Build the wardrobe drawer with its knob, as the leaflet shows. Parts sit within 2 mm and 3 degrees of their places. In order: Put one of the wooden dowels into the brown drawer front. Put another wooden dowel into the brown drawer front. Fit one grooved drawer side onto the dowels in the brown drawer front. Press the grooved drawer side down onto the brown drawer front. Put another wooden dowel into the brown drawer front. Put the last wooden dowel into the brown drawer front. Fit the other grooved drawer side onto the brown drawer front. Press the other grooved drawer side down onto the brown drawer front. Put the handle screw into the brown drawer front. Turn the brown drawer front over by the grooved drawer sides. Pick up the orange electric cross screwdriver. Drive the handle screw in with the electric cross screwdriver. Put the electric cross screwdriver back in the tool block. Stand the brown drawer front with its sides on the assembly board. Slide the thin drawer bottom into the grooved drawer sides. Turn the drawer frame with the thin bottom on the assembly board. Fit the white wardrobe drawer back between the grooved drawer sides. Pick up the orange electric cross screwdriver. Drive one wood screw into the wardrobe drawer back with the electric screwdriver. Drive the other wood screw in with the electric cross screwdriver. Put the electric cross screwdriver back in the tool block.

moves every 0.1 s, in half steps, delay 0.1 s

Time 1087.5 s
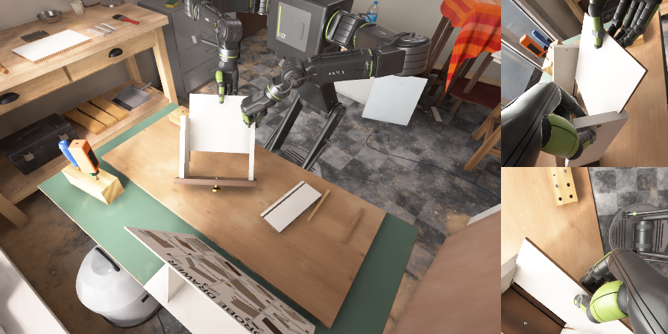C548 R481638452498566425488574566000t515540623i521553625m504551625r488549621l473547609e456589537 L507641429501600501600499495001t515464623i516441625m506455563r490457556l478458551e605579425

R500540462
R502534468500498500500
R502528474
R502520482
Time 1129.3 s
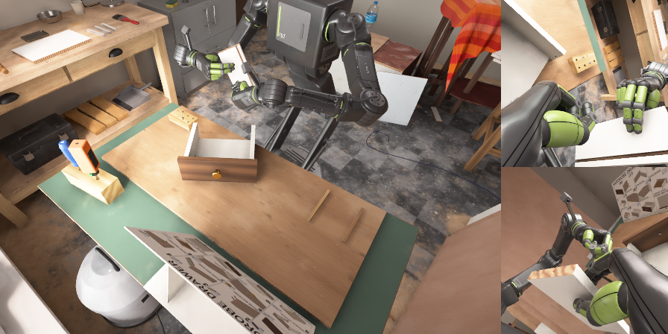C548 R487623495600506502502498400009t514535624i523559625m508559625r490543556l478542551e474660574 L495631468494520598575437518000t535435602i521458564m505460564r490463559l478462554e593620426

R504500488500502534500 L490504470474504506500e486478494
R504502490500502534500t504529487m498486493 L492504470474504506500
R504502490502502532500 L492504470474504506500
R504500488502502532500 L490506470474504504500
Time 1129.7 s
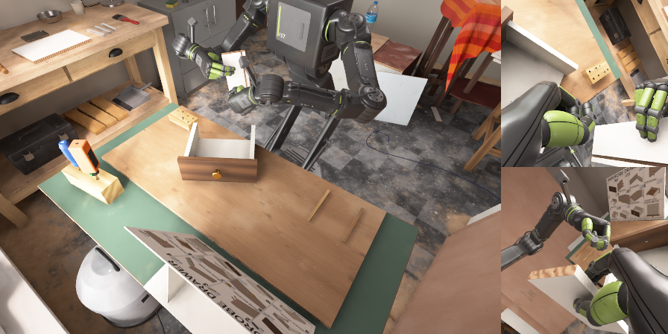C548 R487625492595532501501499400009t514535624i523559625m508559625r490543556l478542551e468655572 L493633460496539592579445527000t535435602i521458564m505460564r490463559l478462554e591616425

R506500488502502534500 L490504470472506506500
R506502488502500534500 L490506470472506506500
R506502488500500534500 L490506470474504506500
R506502488500502534500 L492506470474504506500
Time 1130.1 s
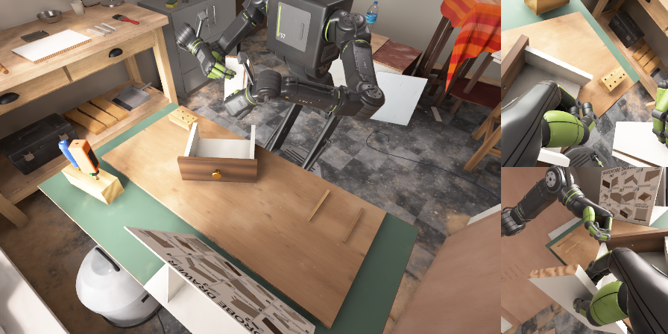C548 R488627489584555501500501400009t514535624i523559625m508559625r490543556l478542551e463649569 L491636452498557582582454534000t535435602i521458564m505460564r490463559l478462554e588614425

R506504488502502534500 L492504472474504506500
R508508488502502534500 L490504472474504506500
R508512488500500532500 L490506470472506506500
R508518488500500532500 L492506470472506506500
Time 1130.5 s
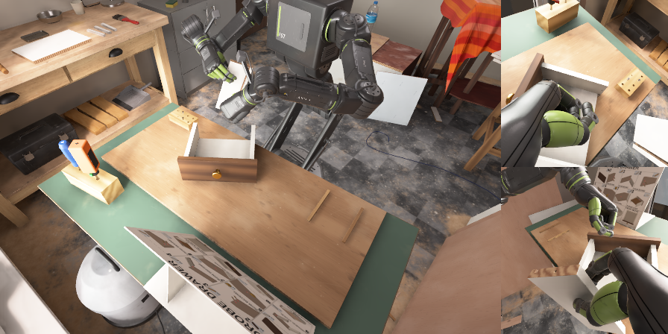C548 R489630485567574500499502400009t514535624i523559625m508559625r490543556l478542551e460644566 L489638444498571570585465539000t535435602i521458564m505460564r490463559l478462554e586612424

R508522488502502534500 L492506472474504506500
R508524488502502534500 L490506472474504506500
R508522488500500534500 L490506472474504506500
R508524488500500534500 L492506472472504506500
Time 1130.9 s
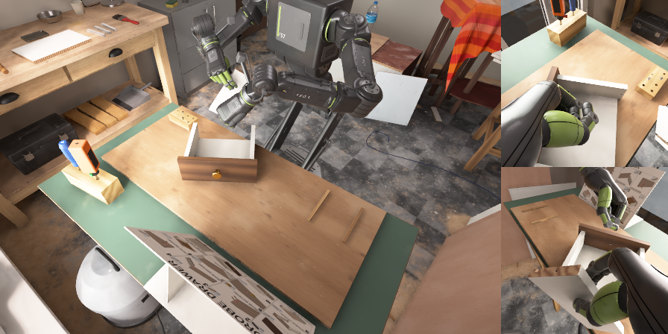C548 R489636482546589501497502400009t514535624i523559625m508559625r490543556l478542551e458642564 L487641437497584554588477541000t535435602i521458564m505460564r490463559l478462554e585610424

R508524488500502534500 L492506474472506506500
R508524488502502534500t505529487i498486494m498485492 L492506472474506506500
R508526488502502534500 L490508472474504506500
R508526488500500534500 L490508472474504508500
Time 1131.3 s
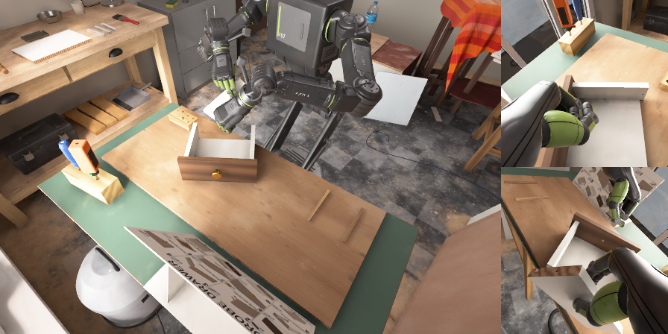C548 R490642479522598501496502400009t515535624i523559625m508559625r490543556l478542551e458640560 L484643429495593536590489541000t535435602i521458564m505460564r490463559l478462554e585610424

R508526488502500532500 L492508474474506506500
R510526488502502534500 L492508472472504506500
R510526488500502534500 L490506472472504506500
R508526488500500534500 L492508474474504506500e500500500
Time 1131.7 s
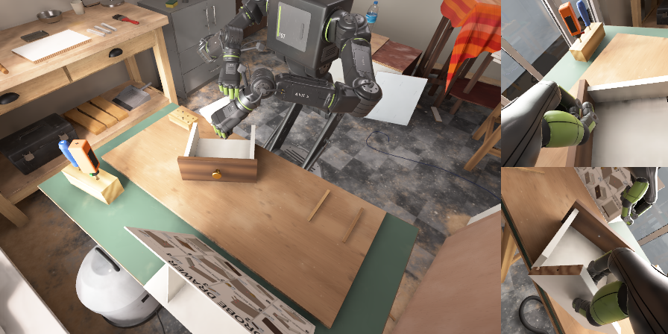C548 R491650475493600502494501400009t515535624i523559625m508559625r490543556l478542551e460638554 L482646420491599514592503538000t535435602i521458564m505460564r490463559l478462554e585610424

R508528488502500534500 L492512476476504506500e502500500
R506528490502500532500 L494514478478504506500
R506530490500500526500 L496522484484504504500
R504534492500502518500 L498530492492502502500
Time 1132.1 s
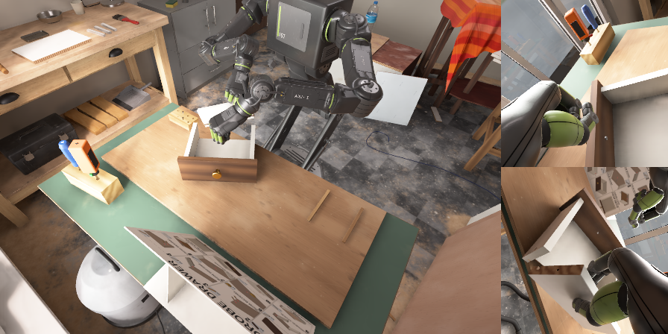C548 R491656472471596503494501400009t515535624i523559625m508559625r490543556l478542551e462638550 L480648414488599499593512534000t535435602i521458564m505460564r490463559l478462554e585610424

R504536492500500512500 L498534500496500502500
R500534494 L498534502
R500528496 L500528504
R500520500 L500520504
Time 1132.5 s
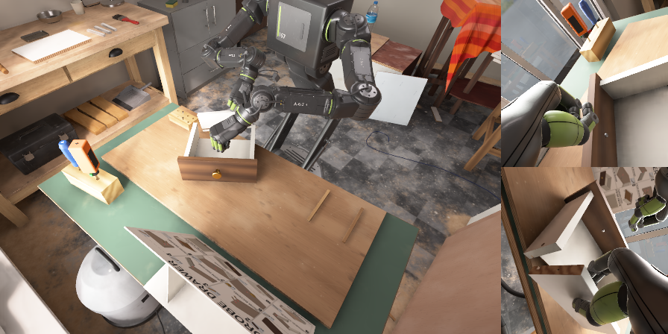C548 R492664469462593503494501400009t515535624i523559625m508559625r490543556l478542551e464641549 L480657413487599495593514533000t535435602i521458564m505460564r490463559l478462554e586615425

R500510500 L500510504
R500502502
hold
hold
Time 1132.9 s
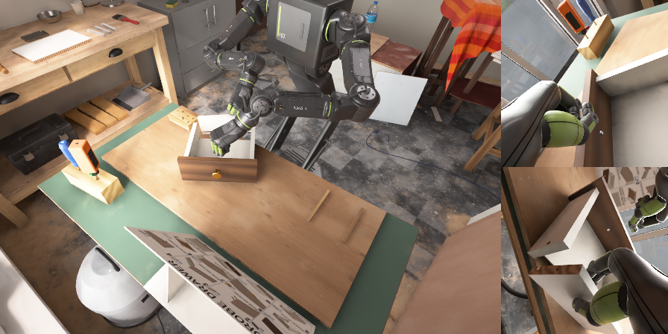C548 R492667469463593503494500400009t515535624i523559625m508559625r490543556l478542551e465641550 L480659413487599495593514533000t535435602i521458564m505460564r490463559l478462554e586615425

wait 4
R500496504 L500496502
hold
R500496502
hold
L500498504
R500498502500502502500 L500502504
R500500500500502504500 L502510504500500498500
R500504496500502506500 L502518504
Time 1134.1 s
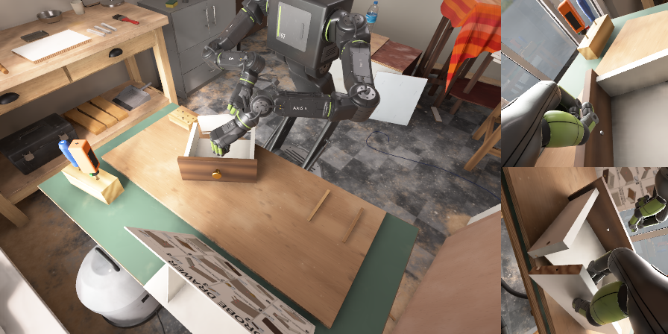C548 R492667469462593503493500400009t515535624i523559625m508559625r490543556l478542551e465641550 L480660413487599495593514533000t535435602i521458564m505460564r490463559l478462554e586615425

R502506492500502508500t503529487i499487494m498485492 L502524504
R502508492500504510500 L502522504
R500508492500504512500 L502518504498500500500
R500508492500504512500 L502514504
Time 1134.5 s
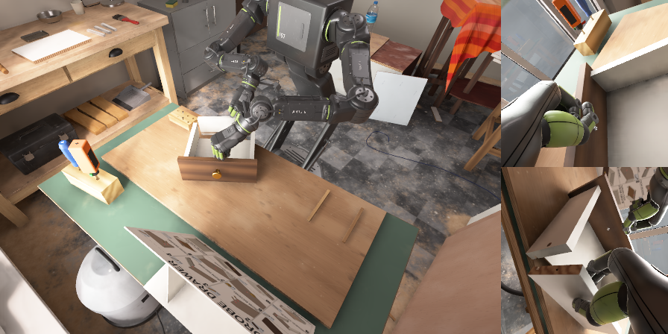C548 R491669467457590504491500400009t516535624i524559624m508559625r490543556l478542551e466642547 L480665413488599495593513533000t535435602i521458564m505460564r490463559l478462554e586618426

R502508492502504510500i497488496m497484492 L500510504
R502506496502502506500 L500506502
R500502498500500504500 L500502502
Ri498486495m501486493 L500500502
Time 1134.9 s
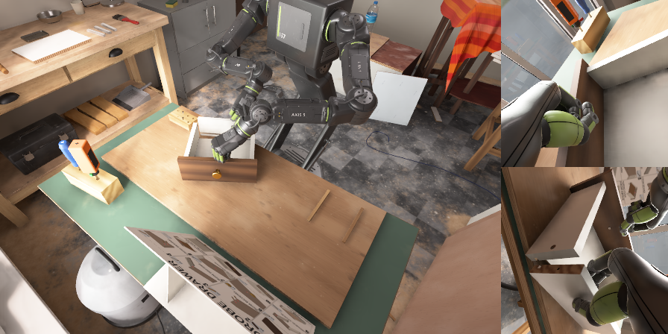C548 R491671465451587506488501401009t516535624i524560625m504559625r490543556l478542551e469642544 L480668413488599495593513533000t535435602i521458564m505460564r490463559l478462554e586619426

hold
hold
hold
hold
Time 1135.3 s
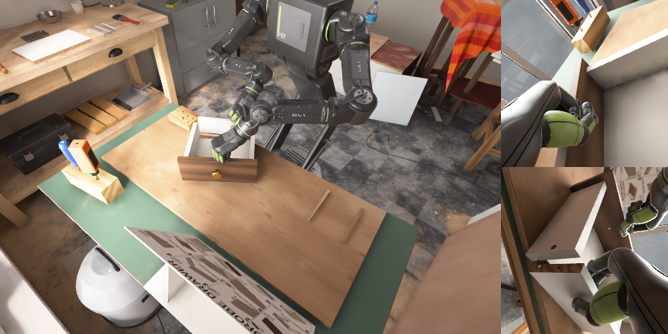C548 R491671465450587506488500401009t516535624i525559625m506559625r490543556l478542551e469642544 L480668413487599495593514533000t535435602i521458564m505460564r490463559l478462554e586619426

Rt501529488 L502500504
R500498502500500502500 L502504504
R502498500 L504508504
R502498500500498502500 L504510504
R500498500502496502500 L504512504m500500499
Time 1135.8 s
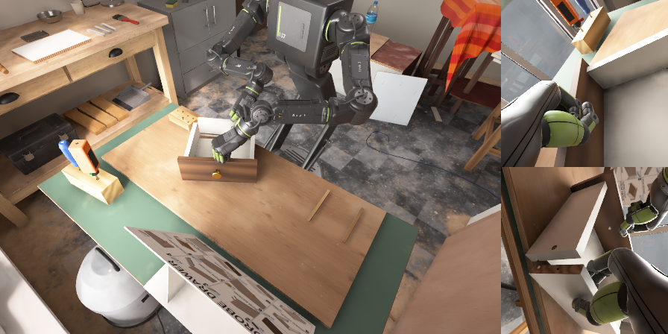C548 R491671465450586506489500401009t516535624i525559625m506559625r490543556l478542551e469642543 L480668413487599494593515533000t535435602i521458564m505460564r490463559l478462554e586619426

R500500500
R502500498500496502500
R502498498500496502500
R500498496
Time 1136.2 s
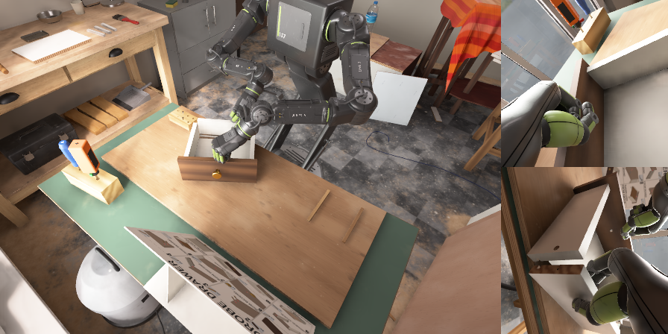C548 R491672464448585505491501400009t516535624i525559625m506559625r490543556l478542551e469641543 L480668413486599494593515533000t535435602i521458564m505459564r490463559l478462554e586619426

R500500494500498500500
R502500494500496500500
R504500496 Lm500501499
R504500496500498500500
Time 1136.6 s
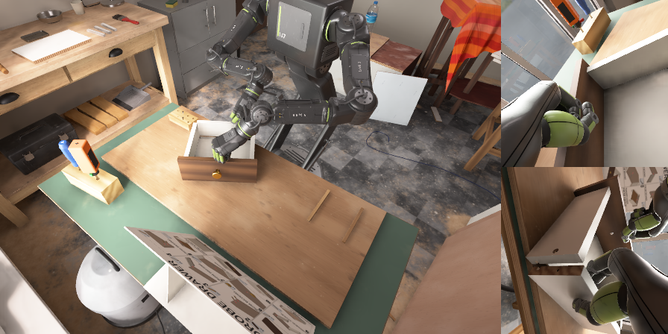C548 R492672462448585505493501400009t515535624i525558625m506559625r490543556l478542551e469641543 L480668413486599494593515533000t535435602i521458564m505459564r490463559l478462554e586619426

R506500498500496500500 L506512504502500496500
R504500498500496500500
R502500500500496500500
R502500500500496500500
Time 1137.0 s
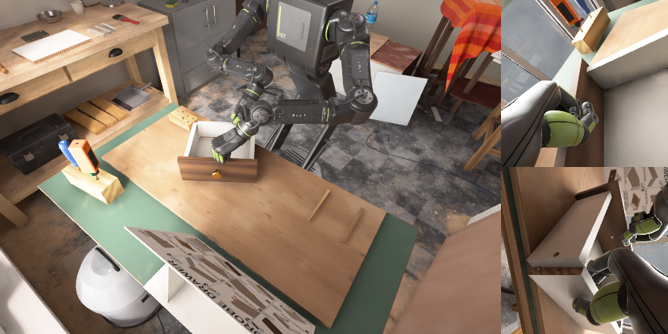C548 R492672461448585504496502400009t515535624i525558625m506559625r490543556l478542551e470641542 L480668413487599494593514533000t535435602i521458564m505460564r490463559l478462554e586619426

R500500502500496500500
R500500502
R500500500500496500500
hold
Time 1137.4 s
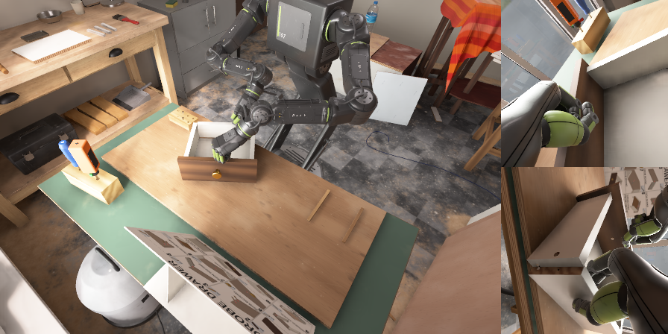C548 R492672461448585502499502400009t515535624i525558625m506559625r490543556l478542551e469640542 L480668413487599494593514533000t535435602i521458564m505460564r490463559l478462554e586619426

R500500500500496500500 Lm500500498
R500500500500496500500
R500500500500496500500
R500500500
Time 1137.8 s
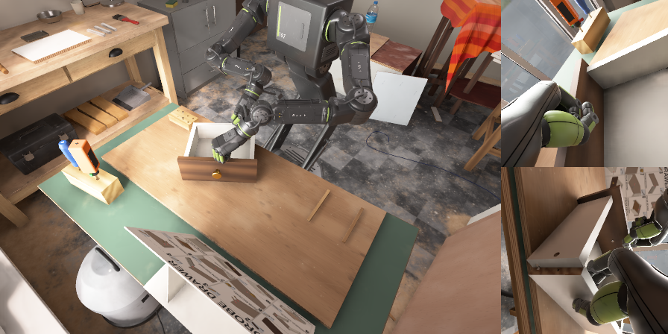C548 R492672461448586501501502400009t515535624i525558625m506559625r490543556l478542551e468640543 L480668413487599494593514533000t535435602i521458564m505459564r490463559l478462554e586619426

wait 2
R500500500
hold
R500502498498502502500t503529487i496486494
R500502498496502502500
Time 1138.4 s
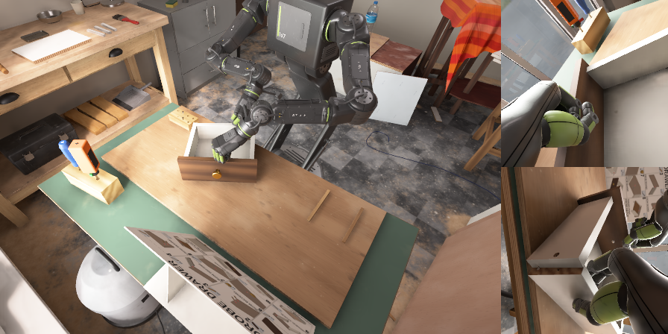C548 R492672460448585501501502400009t515535624i525558625m506559625r490543556l478542551e469640543 L480668413487599494593514533000t535435602i521458564m505459564r490463559l478462554e586619426

R500502498496504500500
R500502498496504500500
R498502498496504500500 Lm500501498
R500502500496504500500
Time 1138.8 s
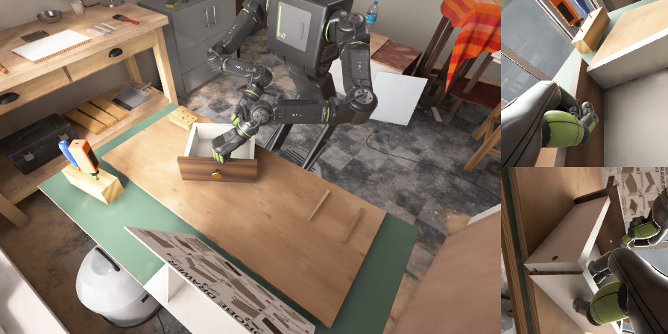C548 R492672459448585500498499400009t514535624i523559625m505559625r490543556l478542551e469641542 L480668413487599494593514533000t535435602i521458564m505459564r490463559l478462554e586619426

R500502498496504500500
R500504498496504502500
R498504498
R498504498498502500500 Lm500501499
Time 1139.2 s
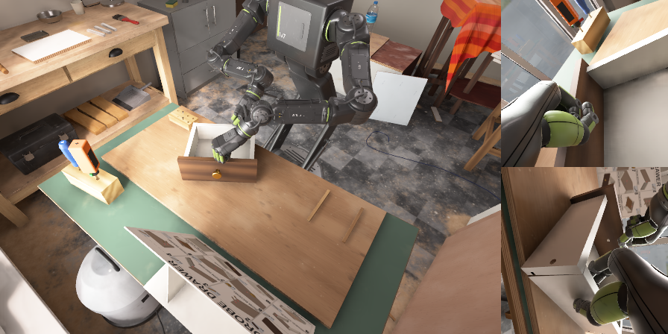C548 R492672459447585499496496400009t514535624i523558625m505559625r490543556l478542551e470641542 L480668413487599494593514533000t535435602i521458564m505460564r490463559l478462554e586619426

hold
R498504500498500500500
Rm500484492
R498504502498500500500
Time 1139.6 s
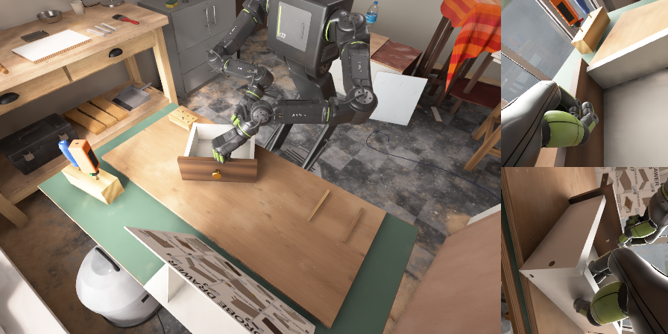C548 R492672458448585499495495400009t513535624i523559625m506559625r490543556l478542551e471642542 L480668413487599494593514533000t535435602i521458564m505460564r490463559l478462554e586619426

Lm500500499
R500504502
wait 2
Rt503515495i499493497m499492496
Rt501500500i500499500m500499500
Rt500498500i500502500m500502500 Lm500500499
Rt500496500i500504500m500504500
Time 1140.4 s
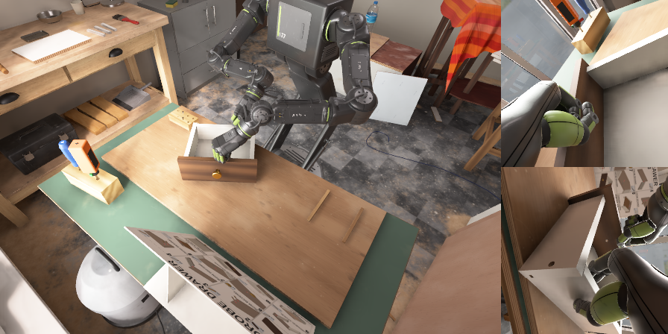C548 R492672458448585498495495400010t514534624i523559625m507560626r490543556l478542551e471642542 L480668413487599494593514533000t535435602i521458564m505460564r490463559l478462554e586619426

R498502502t501490499i500511500m500511499r500499502l500499501
Rt502487500i500514501m500512500r500496503l501498505
Rt501491500i501508501m500508500r500499505l500499504
Rm499503500r500499504l501498504
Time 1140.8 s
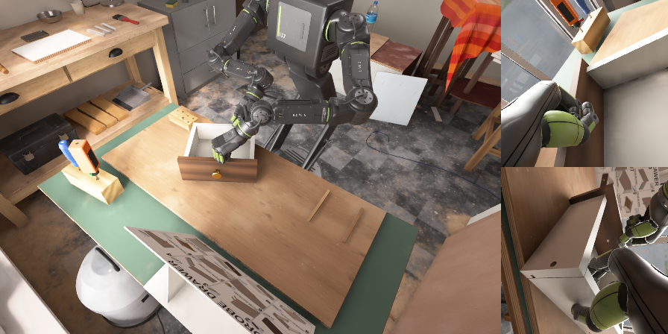C548 R492673458448585498495495400034t515522624i523571625m507571625r490540558l478540553e470642542 L480668413487599494593514533000t535435602i521458564m505460563r490463559l478462554e586619426

Rt500500501r500501505l501499504 Lm500499500
Rt500501500l501499504
R500494502r500501503
R500490502r500500502
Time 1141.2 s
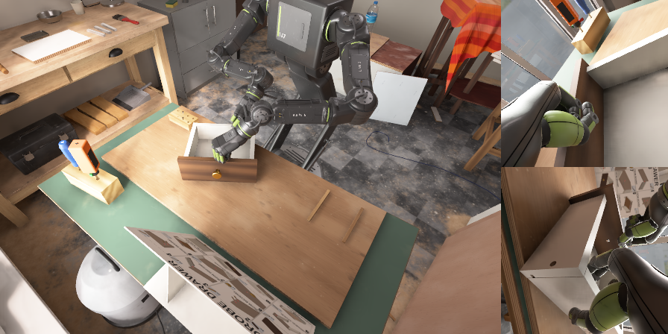C548 R492673458448585498495495400036t515521625i524572626m506573625r490541563l479539558e470642542 L480668413487599494593514533000t535435602i521458564m505459563r490463559l478462554e586619426

R500480502l500500501e494488492
R500470502i500501500r500499501 Lm500501500
R500460502r500499501
R500450500
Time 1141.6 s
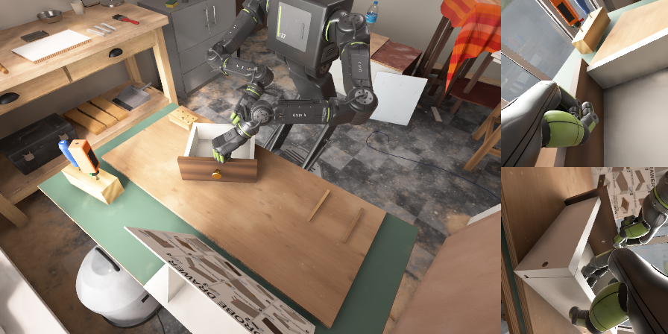C548 R492669458447585498495495400035t515522624i524572626m506573625r490541565l479539559e469640541 L480668413487599494593515533000t535435602i521458564m505459564r490463559l478462554e586620426

R500450502
R500458502
R500472502
hold
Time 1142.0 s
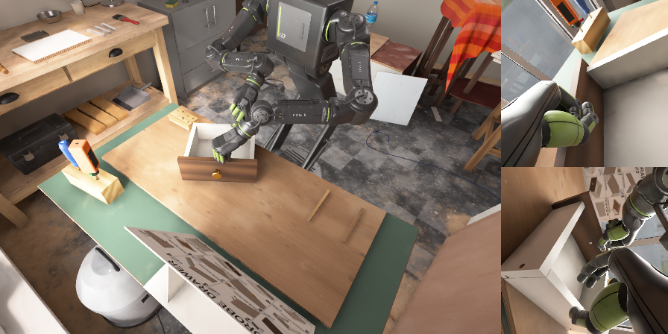C548 R492659458447585498495495400036t515522624i524573626m506573625r490540566l479539560e469636539 L480668413487599494593515533000t535435602i521458564m505460564r490463559l478462554e586620426

hold
Lm501500500
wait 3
R500500500
Lm499500500
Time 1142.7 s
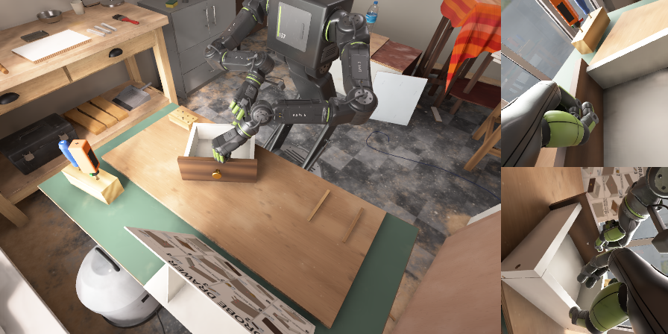C548 R492658458447585498495495400036t515522624i524573626m506573625r490540566l479539560e469636538 L480668413487599494593515532000t535435602i521458564m506460564r490463559l478462554e586620426

hold
hold
R500492502 L502508504
R500486502 L502502504e498492498
R500476502 L502490504500500498500
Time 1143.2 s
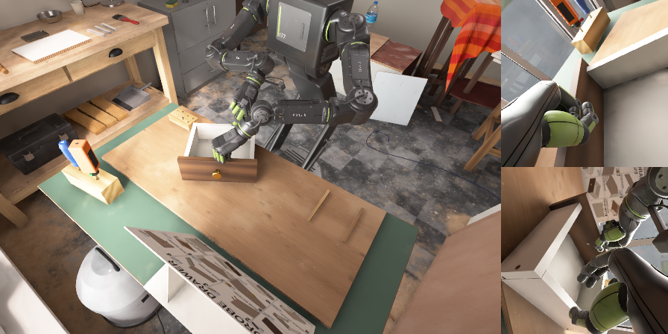C548 R492657458447585498495495400036t515522624i524573626m506573625r490540566l479539560e469635538 L480668413487599494593514533000t535435602i521458564m505460564r490463559l478462554e586619426

R500468504 L500472504
R500466504 L498452504
R500466504 L500444506
R500472504 L500450506
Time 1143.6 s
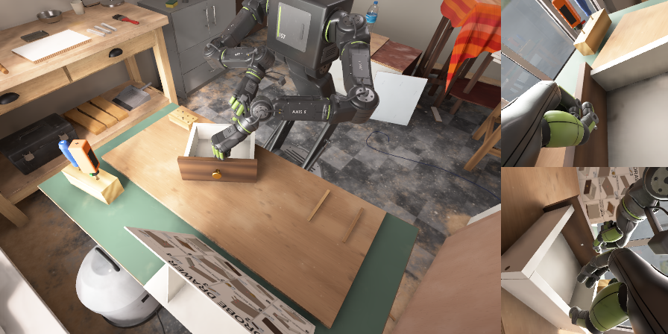C548 R492651458447585498495495400036t515522624i524573626m506573625r490540566l479539560e468633536 L480662413488599494594513533000t535435602i521458564m505460564r490463559l478462554e586615425

R502482504 L500464504
R500492502 L500482502
L500494502500500502500
R500498502
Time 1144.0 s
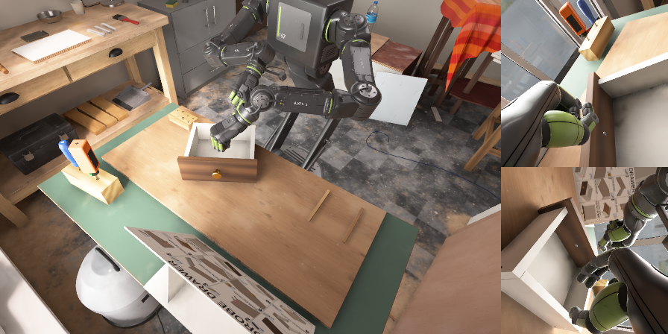C548 R492648458447585498495495400036t515522624i524573626m506573625r490540566l479539560e468632535 L480656414488599494594514533000t535435602i521458564m505460564r490463559l478462554e586614425

hold
hold
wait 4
B500500503
B501500510
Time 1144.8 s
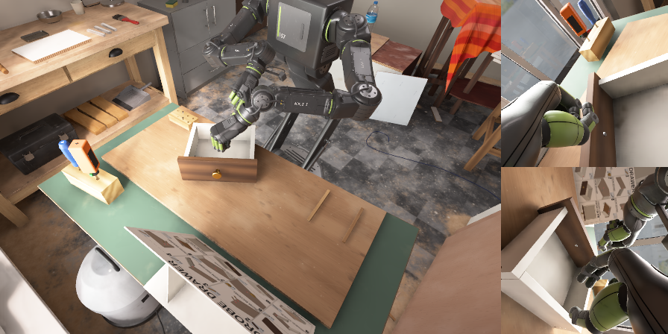C548 R492648458447585498495495400036t515522624i524573626m506573625r490540566l479539560e468632535 L480656413487599494593514533000t535435602i521458564m505460564r490463559l478462554e586614425

R502496504 B503500521
B505501532
R500498502 B506501543
B506500551
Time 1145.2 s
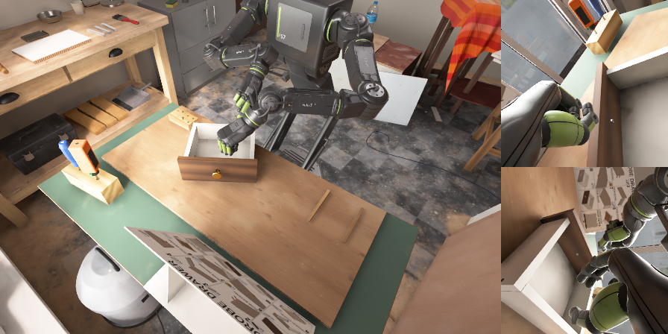C548 R497648453448585495501495400036t515522624i524573626m506573625r490540566l479539560e468632528 L488656408487599493591514538000t535435602i521458564m505460564r490463559l478462554e593614425

B507500559
B508501566
B509501572
B510501575
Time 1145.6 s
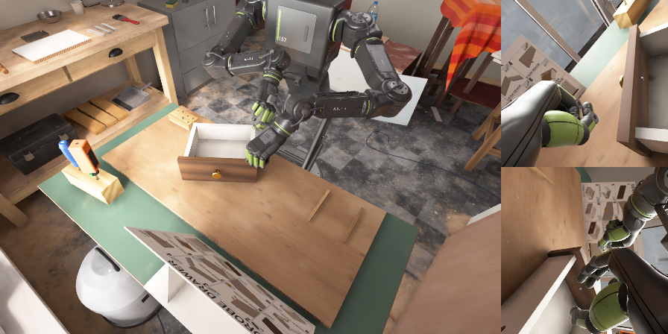C548 R513648440449585486519495402036t515522624i524573626m506573625r490540566l479539560e471632510 L512656395489599491583514554000t535435602i521458564m505460564r490463559l478462554e612614430

B510501577
B510501577
L500496504 B510501576
B509501573
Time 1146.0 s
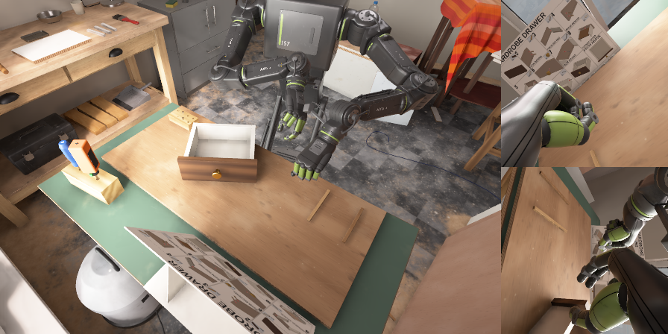C548 R540648427455585473544495410036t515522624i524573626m506573625r490540566l479539560e483632480 L551656382491599489566514574000t535435602i521458564m505460564r490463559l478462554e641614445

B508501568
B508501561
B507501554
B506500546
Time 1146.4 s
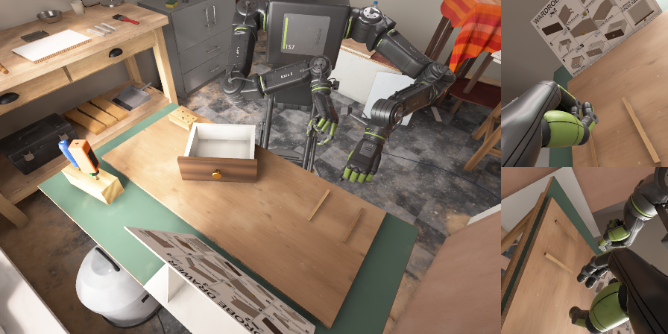C548 R561648422460585465560495420036t515522624i524573626m506573625r490540566l479539560e493632467 L580656381493599487552514584000t535435602i521458564m505460564r490463559l478462554e655614456

B504500536
B503500526
B502500515
hold
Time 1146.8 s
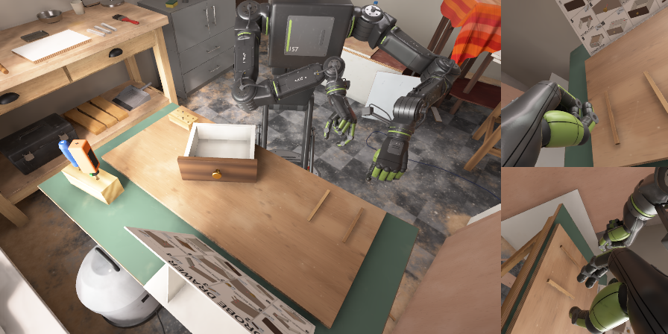C548 R575648421465585461569495428036t515522624i524573626m506573625r490540566l479539560e502632457 L599656382495599487541514590000t535435602i521458564m505460564r490463559l478462554e664614467

hold
hold
hold
hold
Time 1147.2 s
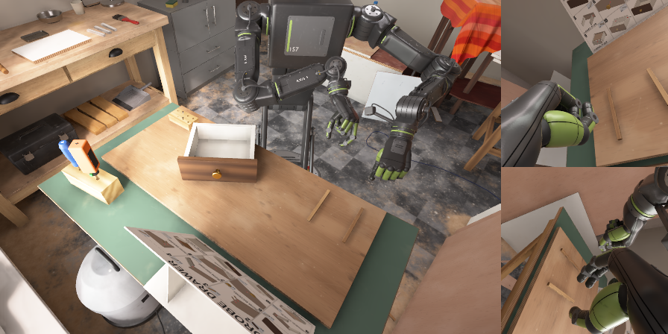C548 R575648421465585460569495428036t515522624i524573626m506573625r490540566l479539560e502632457 L599656382495599487541514590000t535435602i521458564m505460564r490463559l478462554e664614467

R484498500t500490500i500509500m500509500 L502494504
R464496498498502502500t500487500i500513500m500513500 L506492508498500500500
R436496495498506504500 L512486512496498502500
R414496495498508506500 L518482514496498502500
